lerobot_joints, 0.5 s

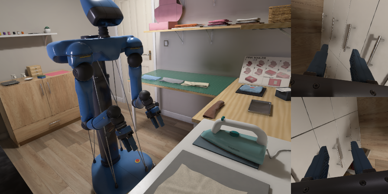R joints -3 -14 140 -1 -94 -88, 425 -206 786, 53 0 -85, -85 0 -53, 45. L joints -34 -11 137 -18 -99 -63, 402 77 786, 53 0 -85, 85 0 53, 45. Torso joints 516. Base. Camera 1012 -723 1380, -63 69 -36, 76 65 -6
{"right_j1.pos": -2.5, "right_j2.pos": -14.0, "right_j3.pos": 139.8, "right_j4.pos": -1.5, "right_j5.pos": -94.0, "right_j6.pos": -87.9, "right_grip.pos": 48, "left_j1.pos": -34.2, "left_j2.pos": -10.7, "left_j3.pos": 137.2, "left_j4.pos": -17.6, "left_j5.pos": -98.6, "left_j6.pos": -62.7, "left_grip.pos": 48, "t1.pos": 516.1, "forward.pos": 0.0, "left.pos": 0.0, "turn_left.pos": 0.0}

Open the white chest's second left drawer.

{"right_j1.pos": -2.5, "right_j2.pos": -13.3, "right_j3.pos": 140.7, "right_j4.pos": -1.5, "right_j5.pos": -95.5, "right_j6.pos": -88.0, "right_grip.pos": 48, "left_j1.pos": -34.3, "left_j2.pos": -10.2, "left_j3.pos": 138.1, "left_j4.pos": -17.7, "left_j5.pos": -100.1, "left_j6.pos": -63.1, "left_grip.pos": 48, "t1.pos": 493.6, "forward.pos": 0.0, "left.pos": 0.1, "turn_left.pos": 0.0}
